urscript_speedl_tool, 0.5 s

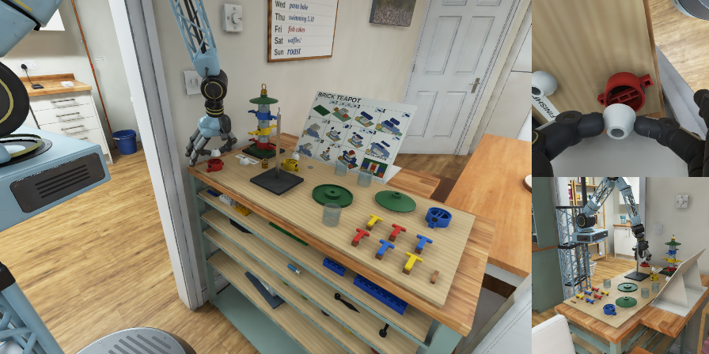R -196 394 916, -13 96 26, -90 0 -44, 30, tips 0 -29 158, 30 96 176, 0 24 160, -30 96 176. Camera 471, 0 48 88, 100 -1 0

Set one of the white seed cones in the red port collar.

speedl(in_tool([0.012, 0.012, 0.046, 0.00, 0.00, 0.00]), a=5)
rq_move(230)
set_thumb([0.000, 0.000, 0.000])
set_index([0.000, 0.000, 0.000])
set_middle([0.000, 0.000, 0.000])
set_ring([0.000, 0.000, 0.000])
